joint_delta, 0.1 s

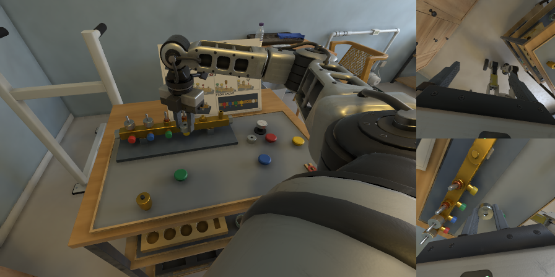R joints 76 63 -73 103 -95 95 -68, 434 -316 930, 0 0 -100, -96 -28 0, 31. L joints -25 125 38 116 122 -83 43, 364 275 1073, 0 0 -100, 0 -100 0, 110. Torso joints 392. Base. Head -47 43. Camera 97 -60 1270, 50 -53 -69, -73 -69 0

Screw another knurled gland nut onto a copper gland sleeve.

R532448505420498531213494 B500500500
